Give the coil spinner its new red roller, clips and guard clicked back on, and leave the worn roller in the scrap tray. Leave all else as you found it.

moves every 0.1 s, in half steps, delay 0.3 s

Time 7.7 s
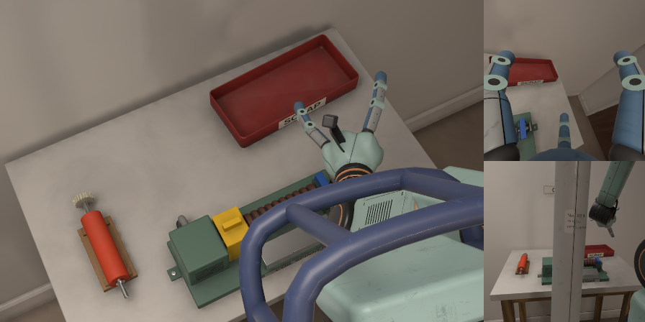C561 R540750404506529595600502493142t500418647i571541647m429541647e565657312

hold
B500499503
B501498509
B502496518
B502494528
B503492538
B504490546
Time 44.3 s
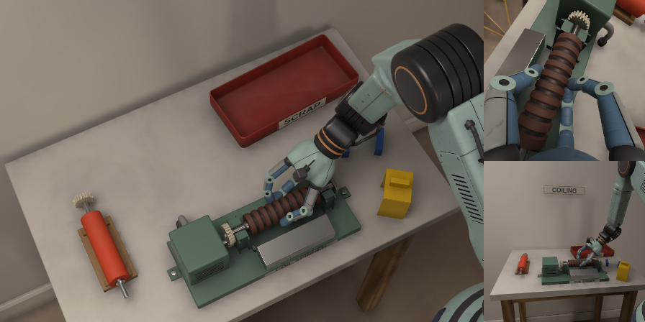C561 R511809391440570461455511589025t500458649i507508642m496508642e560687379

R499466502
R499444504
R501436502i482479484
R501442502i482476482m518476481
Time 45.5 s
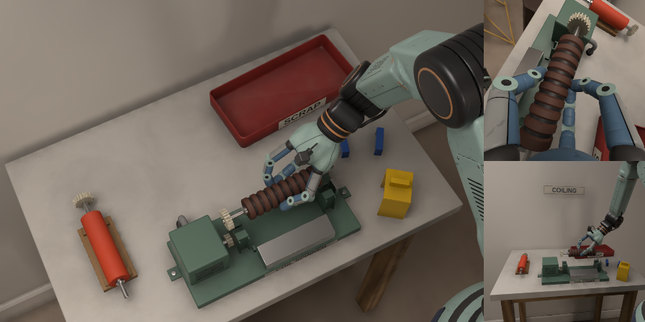C561 R511793391440571462456510589028t500463648i507513643m496513642e565676370

R505500602505506503500
R505500604507506502500
R507498604507506502500
R505498604505508503500
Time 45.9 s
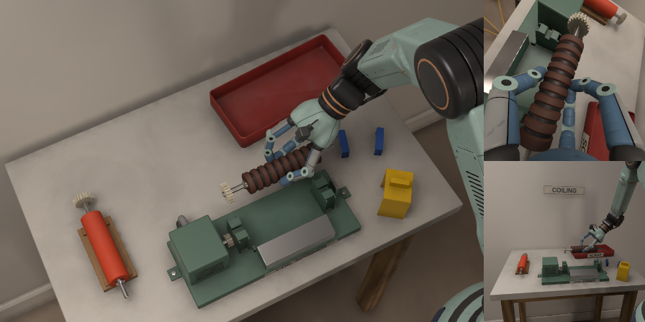C561 R511793409438570466459508591028t500463648i507513643m496513642e567683379

R505498604505508503500
R506500606507508502500
R506498606507506502500
R505498604505506503500
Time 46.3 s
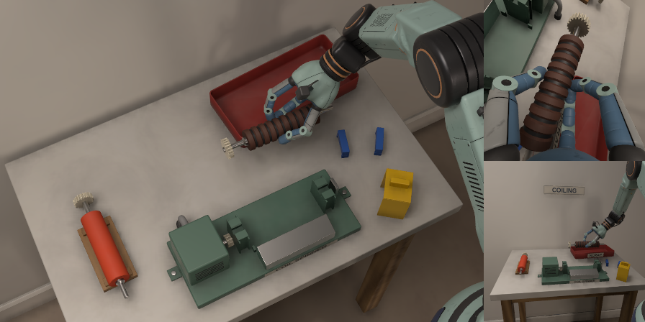C561 R512793432435570471463504593028t500463648i507513643m496513642e569693389

R504500600505508503500
R505504594507508502500
R503514565
R502524537
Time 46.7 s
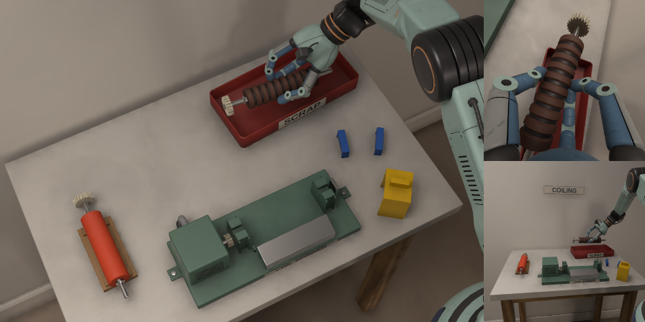C561 R512793455433570476467500594028t500463648i507513643m496513642e572707398

R500518515501502502500
R501506504
R500498500502502501500
hold
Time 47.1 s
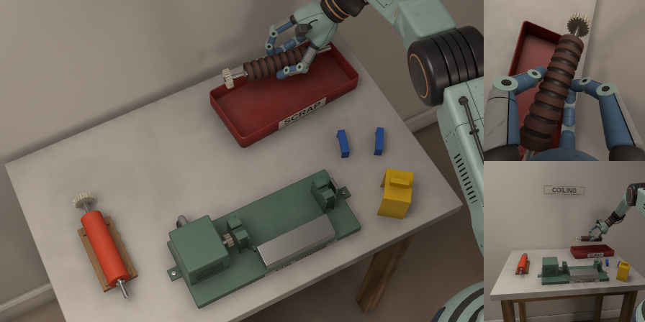C561 R513797467432570480469498595028t500463648i507513643m496513642e573718403

hold
R499522498
R497548497500498500500
R497570497
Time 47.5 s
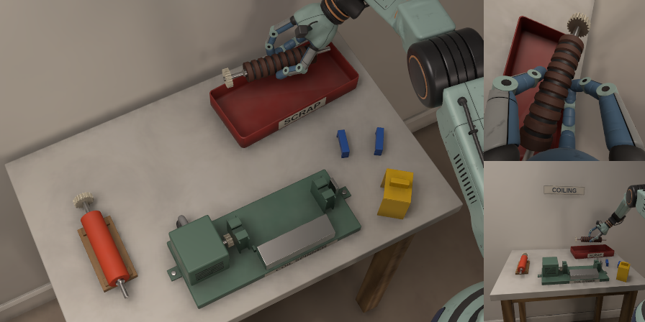C561 R513797468431570481470496595028t500463648i507513643m496513642e573717403

R498578499
R499568498
R502552499
R502538499
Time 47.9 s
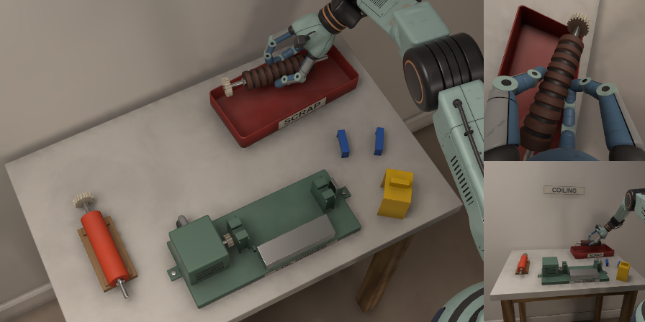C561 R512806467431570480469496595028t500463648i507513643m496513642e573723404

R502528499
R500512500
hold
hold
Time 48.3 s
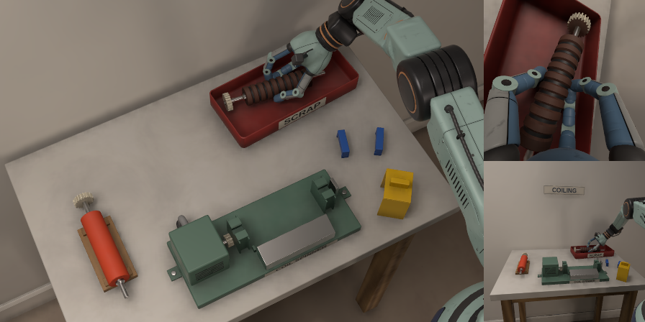C561 R512819467431570480469496595028t500463648i507513643m496513642e572733406

Rt500501499i503502500m495503500
Rt500455494i504502500m492505499
Rt500453493i505503499m489506498
R500506500t500454489i503500501m495501501
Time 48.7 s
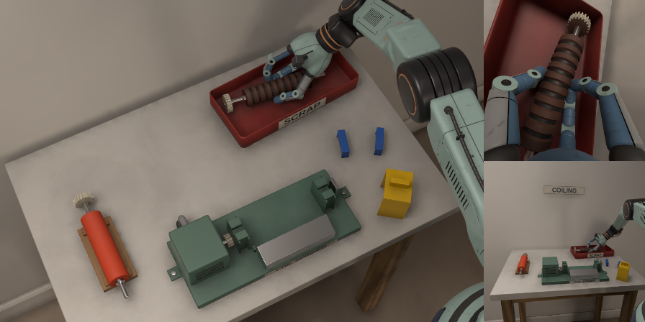C561 R512819467431570480469496595029t500462648i508513643m496514642e573733406

Rt500496498i500497501m497496505
Rt500515504i498497501m504488503
Rt500528507i497497501m507483501
Rt500515504m506483501
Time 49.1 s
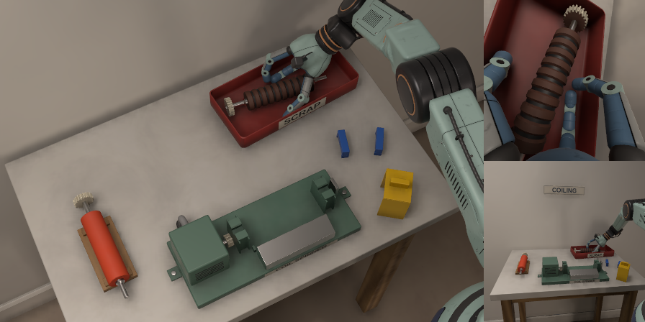C561 R512821467431570481469496595066t500415641i512515643m491516640e572734406

Rt500505501m502492502
Rm498505501
Rt500499499i500497501m495509501
hold
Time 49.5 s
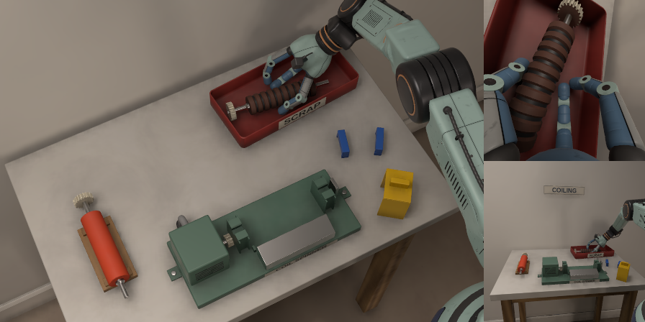C561 R512821467431570481469496595038t500438648i509511644m496500644e572734406

Rt500501500i500497501m495504501
Rm492505502
Rm490506503
Rm488507504
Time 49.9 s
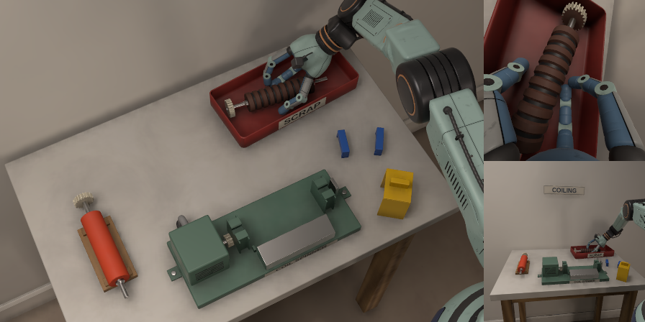C561 R512821467431570481469496595040t500437647i509509646m494506645e572734406

R497500505m487506504
R498494507m487504505
R499474504m489501505
R499450502m494498504
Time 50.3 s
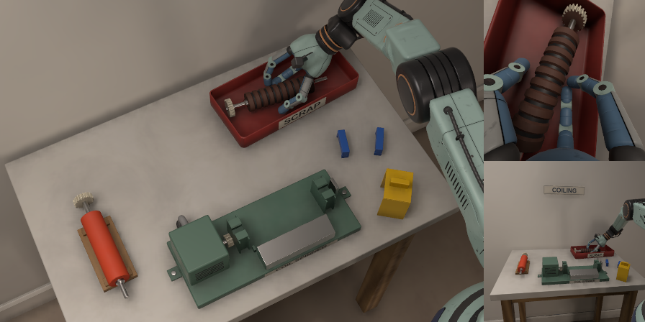C561 R512820467431570481469496595042t500438647i509508646m491510645e572733406

R499422502m504496500
R498404499i501499501m509496497
R494400491498504499500m508497497
R485410483496510499500i501498501
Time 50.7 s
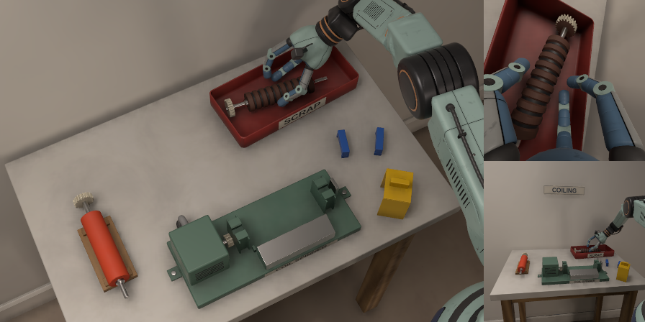C561 R512810468431570481469496595047t500438647i509508646m481510650e573727405

R470440465491520498500i500499500
R455468448486528495500
R447484440488532495500m501499499
R446490436490534494500t500501500
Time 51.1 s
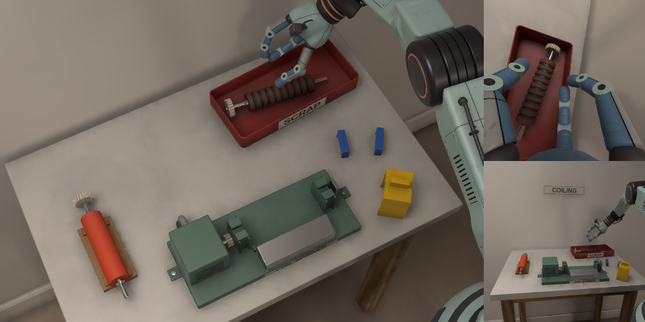C561 R509793466430570483475498597042t500438647i511506647m489507647e572714401

R445492432492534494500
R440492431494534493500
R437492426495534491500
R434494423497534490500
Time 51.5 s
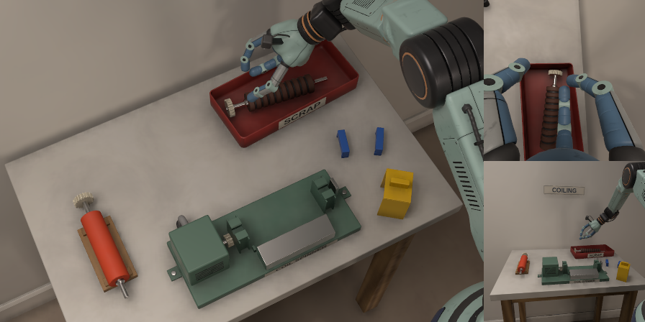C561 R497789450431572496503508600041t500438647i510506647m490506646e564693387

R431494421500534492500
R431496419502534493500
R430498417502532493500
R428498418505530495500
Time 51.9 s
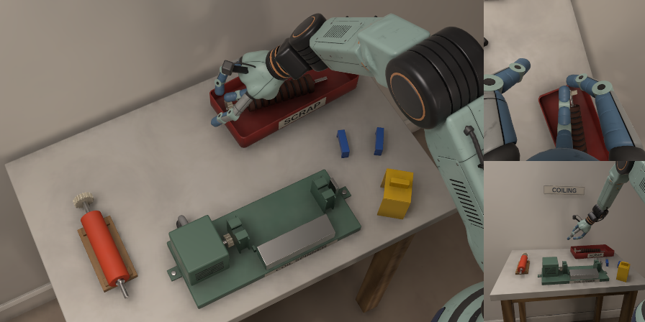C561 R483788434436576512529509595041t500439647i510506647m490506646e556682371

R429500420505530495500
R429502420505530497500
R431504419505530497500
R431504419508530498500
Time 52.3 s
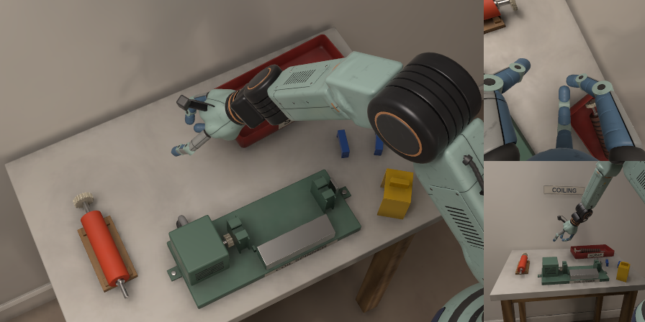C561 R469788417445578529551504586041t500439647i510506647m490506646e548677357

R429504420508530500500
R429506420509532502500
R429508422509532504500
R431512419508532506500
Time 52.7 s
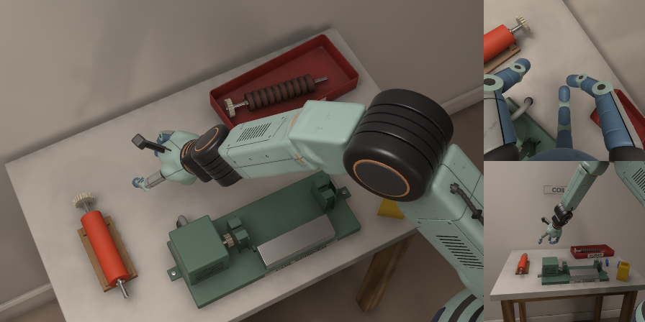C561 R456789401453578542567500574041t500439647i510506647m490506646e541678347

R434516423508532506500
R441528433506530507500
R461556457503520505500
R482574478503510503500
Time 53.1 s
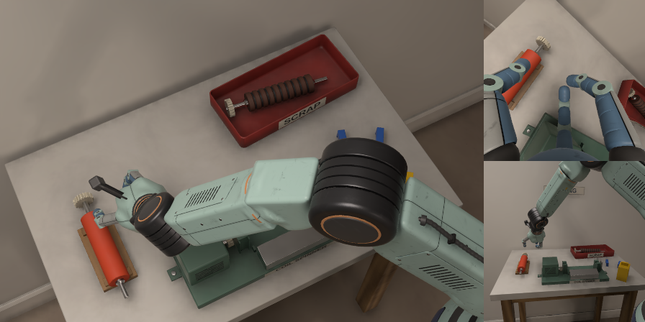C561 R440791382464573558585499553041t500439647i510506647m490506646e527688333

R494566493
R498546499
R501524502
hold
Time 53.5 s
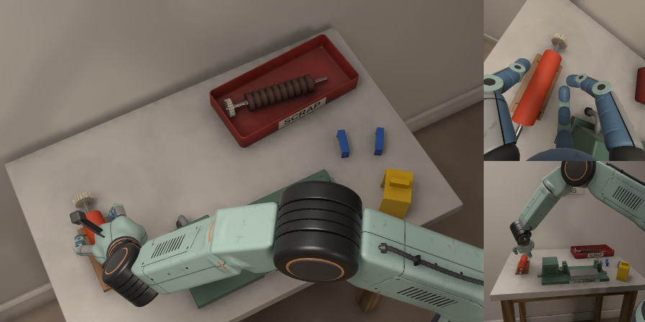C561 R435804376469571563590500544041t500439647i510506647m490506646e518701329

hold
R504522499
R503544497
R499548496
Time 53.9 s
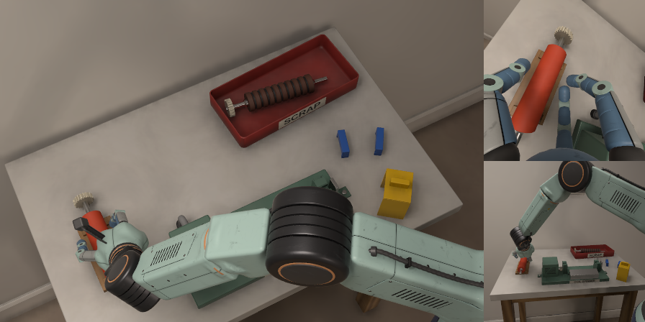C561 R435807376469571563590500545041t500439647i510506647m490506646e517703329

R495540497
R496522499
R499508498
hold
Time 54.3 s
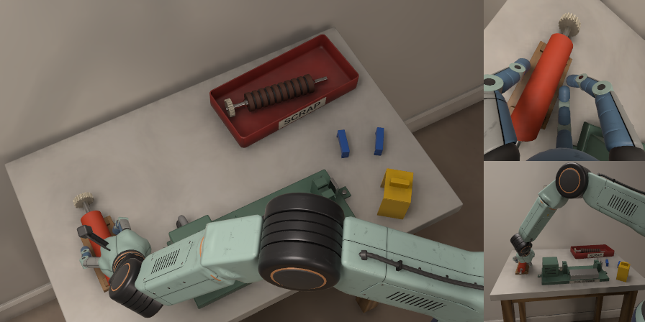C561 R435816375469571563590500545041t500439647i510506647m490506646e514709329

R500500500
Rt500515500i492495496m510495495
Rt500535500i483490487m517490487
Ri485491487m515491487
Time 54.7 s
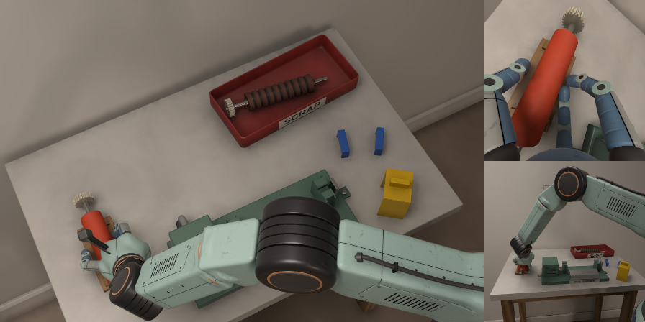C561 R435817375469571563589500545041t500439647i510506647m490506646e513710329

Rt500536495i487493488
Rt500542490m517488484
Rm518486483
Rt500536490m518482482
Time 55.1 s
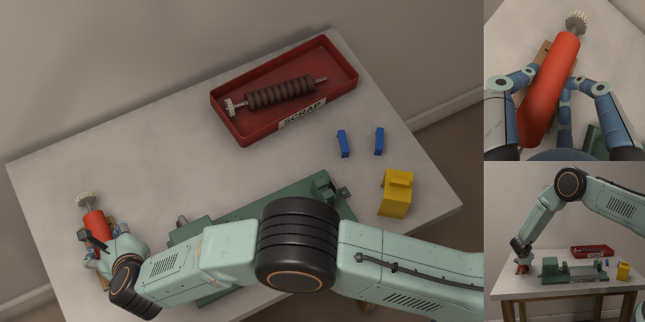C561 R434817375468571563589500545025t500454649i506505643m495505643e513710329

Rt500534490
Rm517480482
hold
hold
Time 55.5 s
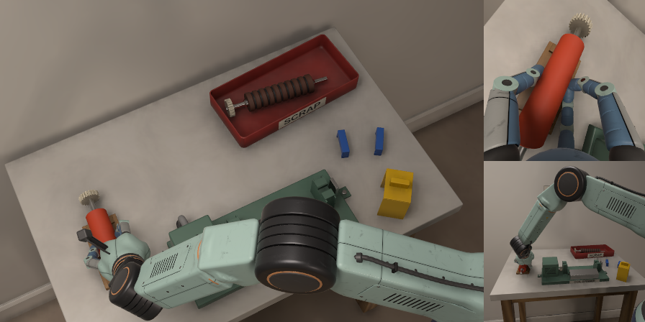C561 R434817375468571563589500545026t500459650i507510643m496509643e513710329

R502478501
R502452501
R500420500
R502402499500498500500
R513404501499490496500
R526420505498482492500
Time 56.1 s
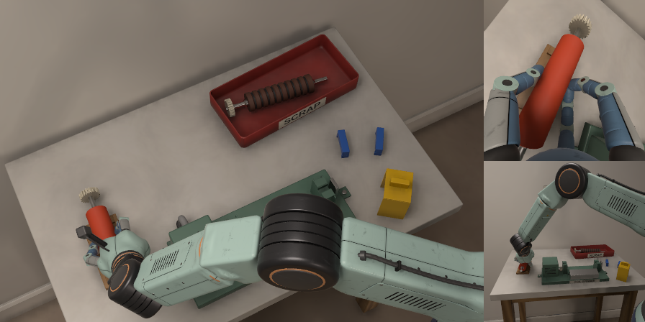C561 R435811375469571563589500545026t500459650i507510643m496509643e516703329

R538450509497474490500
R544476509497468488500
R551488511496464486500
R553490511495464489500
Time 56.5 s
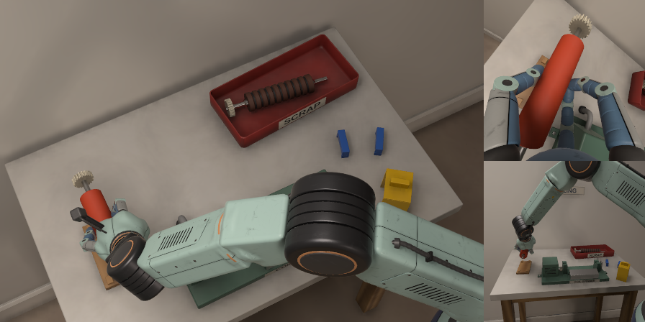C561 R438794376466572560586498551026t500459650i507510643m496509643e523692330

R555492510495464489500
R555492510495466489500
R555492512495464491500
R557492514494464493500
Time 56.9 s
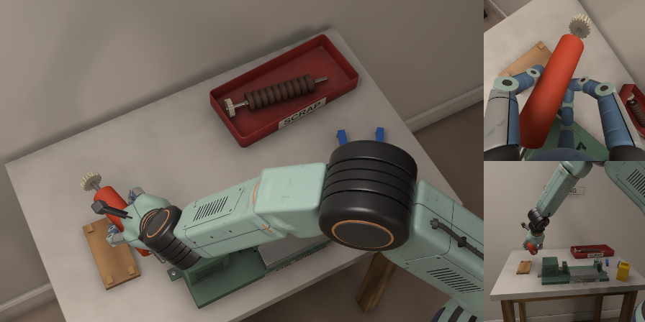C561 R449790378457577547567492574026t500459650i507510643m496509643e535679335

R560494515495464495500
R564496514494464493500
R565500512493464496500
R566500513491464498500
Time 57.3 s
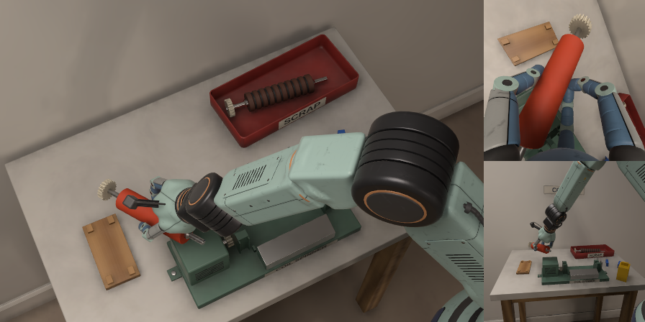C561 R461789380452581532544491589026t500459650i507510643m496509643e545672339

R566500515492464500500
R568502515492464502500
R568504515492464502500
R568504515491464505500
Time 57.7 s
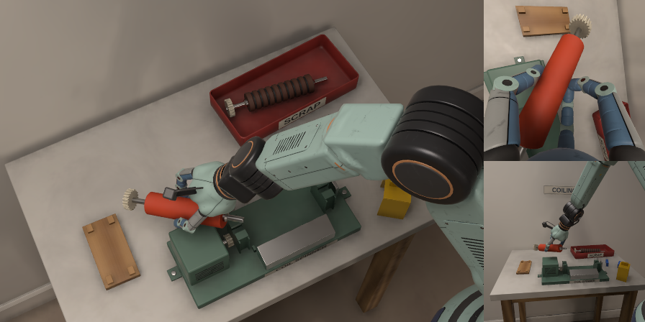C561 R474789383447584514517495598026t500459650i507510643m496509643e553668345

R568504515489464505500
R571506516488466507500
R571510516488466509500
R569512517487466512500
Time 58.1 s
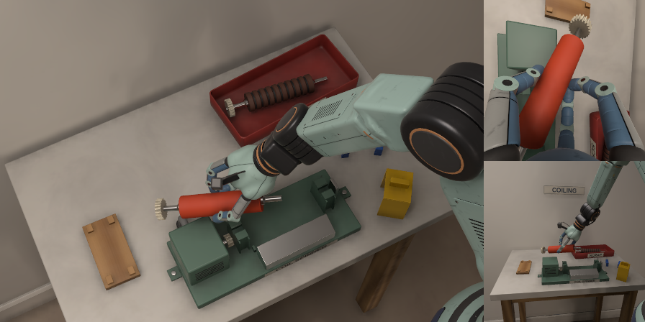C561 R489789386444582493490501599026t500459650i507510643m496509643e559668352

R564514516487468514500
R560518515487472514500
R542528509490482511500
R522536504493490506500
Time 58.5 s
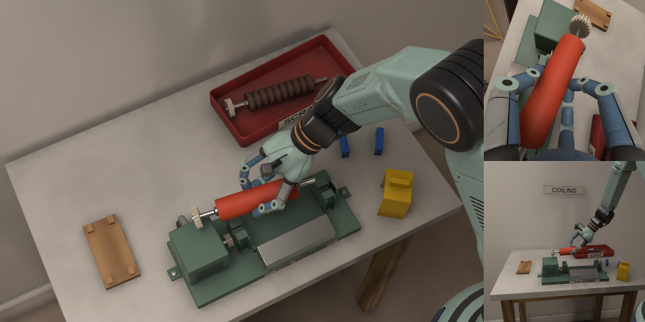C561 R502791388442577474467507594026t500459650i507510643m496509643e562671361

R509526502
hold
R502500499
hold
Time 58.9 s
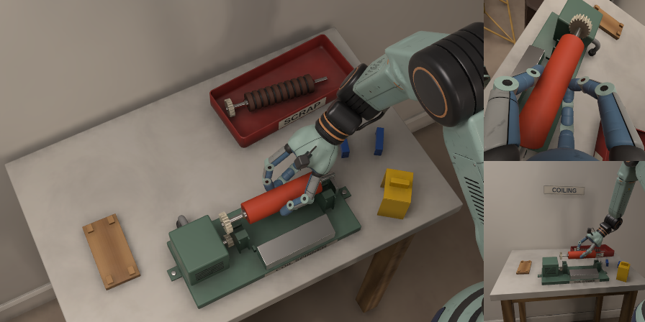C561 R511797391441570459452510587026t500459650i507510643m496509643e563680374

R500500500
R498508499497498505500
R497520497495498512500
R498528499495500512500
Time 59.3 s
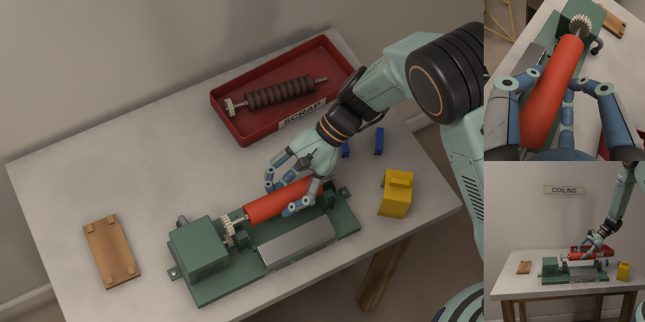C561 R511798391441570460452510587026t500459650i507510643m496509643e563680374

R498530501496500507500
R500528500
R502526499
R507516502
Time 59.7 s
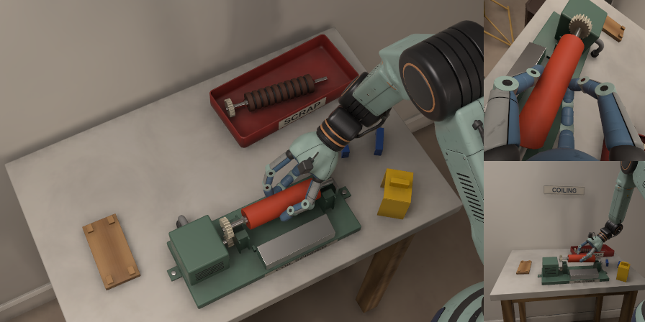C561 R510803390437565457451510587026t500459650i507510643m496509643e562686379

R512504505
R509504504501500496500
R505506503504500491500
R502504501504500491500
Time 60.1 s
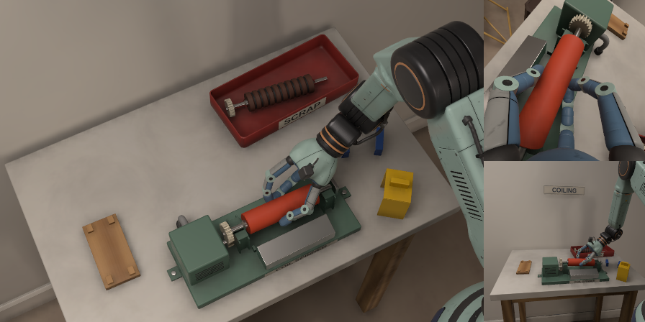C561 R511807390437564457451510587026t500459650i507510643m496509642e561689382

R502502499502500493500
hold
R502502501
hold
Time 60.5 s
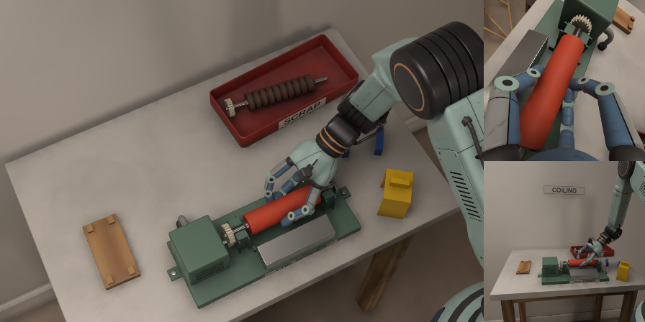C561 R511809391440568458452511587026t500460650i507510643m496510642e560688380

hold
Rt500489499i501494503m495503502
Rt500468498m492505503
Rt500454491i501494503m489506504
R501502496t500464492i501491502m497503502
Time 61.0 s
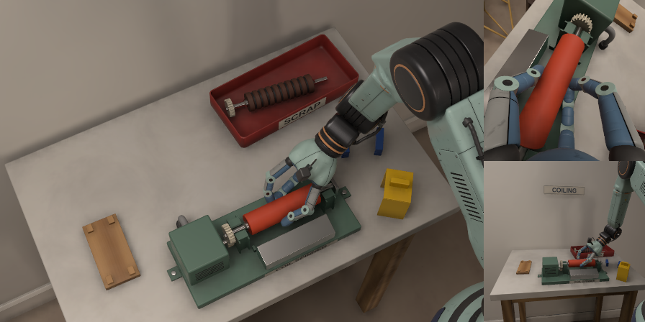C561 R512809391440568458452511587026t500460650i508510643m497510642e560688380

R499502496t500483496i500487500m502499499
Rt500496501i499484498m505497498
Ri500482496
Ri501482493
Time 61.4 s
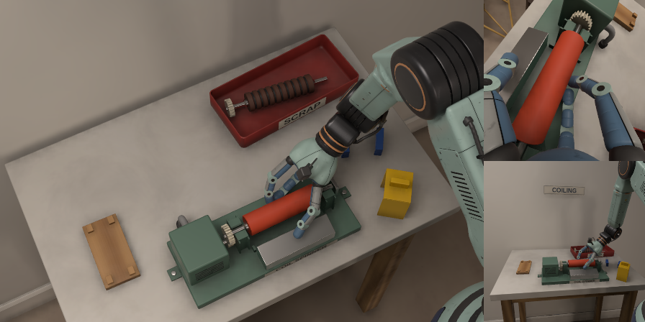C561 R512809391440569459452511587061t500415643i509509648m489515646e560688381

Ri503483492
R502500491500498500500t500501500i506485493
R504500491i504485492
Ri501485493
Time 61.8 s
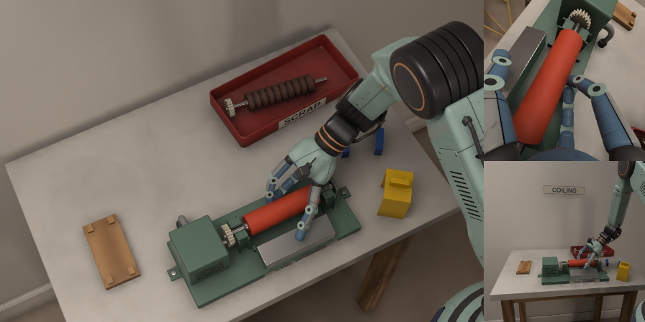C561 R511809392440569459452511587057t500414645i509505648m493512644e560688381

Ri497485495m501500500
Ri493484497
Ri491484499
Ri491485498
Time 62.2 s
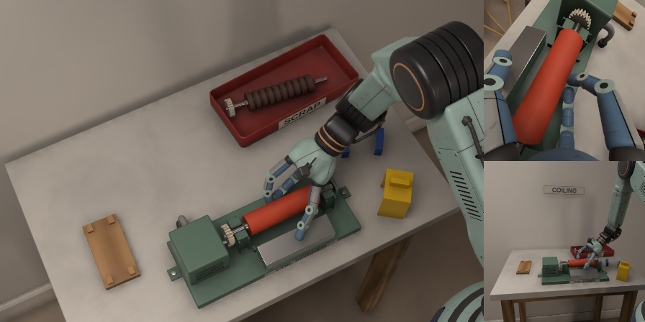C561 R511809392440569459452510587059t500415645i513505645m493512644e560688381

Ri490484496
R499502498i492485494
R494500508i494485491
R494484508i504490495
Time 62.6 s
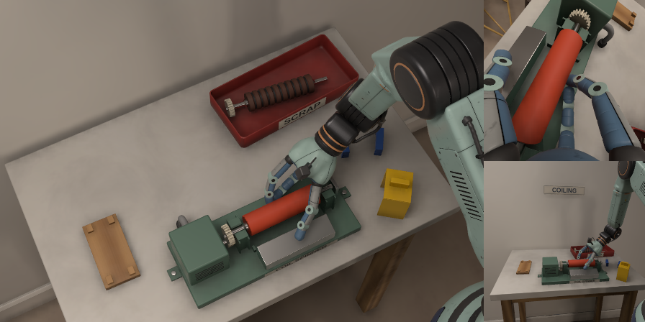C561 R511809392440569459452510587056t500415645i508505649m494512644e560688381

R499462502i512499498
R507438502500502500500i514506500
R513420509502504499500t500501501i507511501m500498501
R531428525502510499500t500504501i497507501m499496502
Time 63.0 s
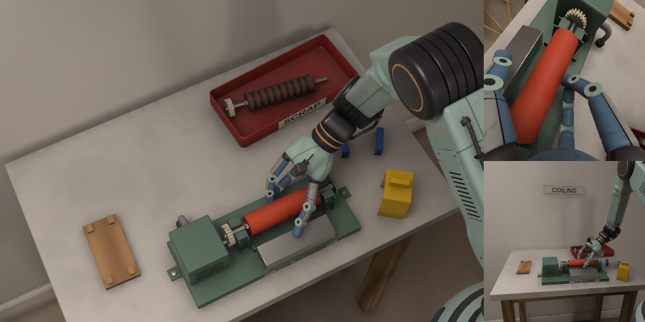C561 R510807393440569458452511587055t500415645i507497645m494512644e561687379

R556448541502520499500t500505501i493503501m498495502
R575470555502526499500t500504501m499495502
R580482559502528499500i496499500m499497501
R580490559502528499500
